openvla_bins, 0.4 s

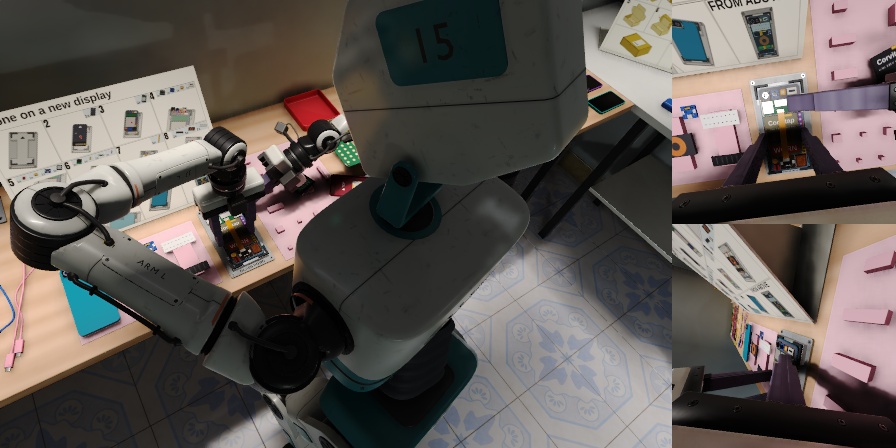R -229 -35 994, -78 62 9, 33 29 90, 0. L -222 20 960, -12 58 81, 84 -38 39, 62. Base. Camera 1665, 12 -58 -81

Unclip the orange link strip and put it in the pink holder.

130 119 115 128 128 128 0 129 124 122 128 128 128 124 128 128 128
